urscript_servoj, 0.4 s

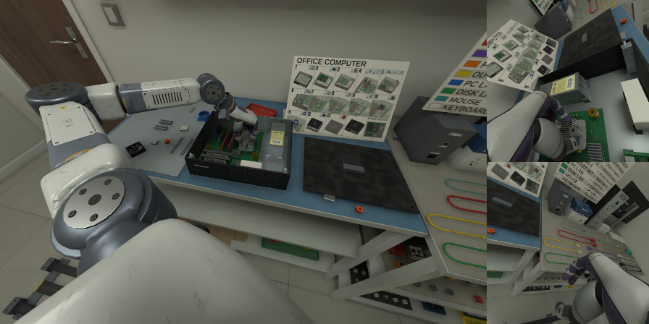R joints 122 78 -104 139 75 -79 63, 421 -270 186, 0 0 -100, 100 0 0, 37, tips 15 20 124, 24 73 125, 6 73 125, -10 40 66, -22 39 60. L joints 96 92 -100 113 95 -50 -11, 466 406 76, -1 0 -100, -87 50 1, 14, tips 15 -27 124, 15 -68 126, 6 -43 74, -10 -40 66, -22 -40 59. Torso joints 597. Base. Head 45 48. Camera 105 56 507, 47 48 -74, 71 -70 0
servoj([2.1274, 1.3639, -1.8161, 2.4307, 1.3059, -1.3723, 1.0950]) # right
rq_move(156) # right
set_thumb([0.015, 0.020, 0.124]) # right
set_index([0.024, 0.073, 0.125]) # right
set_middle([0.006, 0.073, 0.125]) # right
set_ring([-0.010, 0.040, 0.066]) # right
set_little([-0.022, 0.039, 0.060]) # right
servoj([1.6693, 1.6039, -1.7470, 1.9679, 1.6575, -0.8702, -0.1998]) # left
rq_move(219) # left
set_thumb([0.015, -0.027, 0.124]) # left
set_index([0.015, -0.068, 0.126]) # left
set_middle([0.006, -0.043, 0.074]) # left
set_ring([-0.010, -0.040, 0.066]) # left
set_little([-0.022, -0.040, 0.059]) # left
set_torso([0.597])
set_base([0.000, 0.000, 0.0000])
set_head([0.7894, 0.8372])

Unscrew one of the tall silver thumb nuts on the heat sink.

servoj([2.1333, 1.3638, -1.8224, 2.4295, 1.3067, -1.3708, 1.0938]) # right
set_ring([-0.010, 0.040, 0.065]) # right
set_little([-0.021, 0.039, 0.059]) # right
servoj([1.7795, 1.4166, -1.8856, 1.6348, 2.2081, -1.2077, -1.2432]) # left
set_index([0.015, -0.067, 0.126]) # left
set_little([-0.021, -0.039, 0.060]) # left
set_base([0.000, 0.000, 0.0002])
set_head([0.7873, 0.8372])
